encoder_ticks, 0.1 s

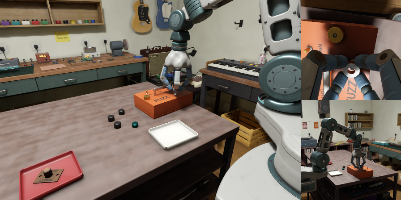R joints 42 -50 11 110 1 54 -134, 550 -63 971, 8 0 -100, -78 63 -6, 24, tips 0 -20 157, 22 0 157, 0 22 157, -21 0 157. Torso joints 584. Base. Camera 29 404 1222, 77 -50 -41, -55 -83 -3
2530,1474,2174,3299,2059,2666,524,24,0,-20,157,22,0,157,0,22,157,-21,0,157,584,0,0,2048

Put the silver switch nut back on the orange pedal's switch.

2531,1473,2179,3304,2059,2655,525,9,0,-16,155,15,0,154,0,16,154,-14,0,153,584,0,0,2048
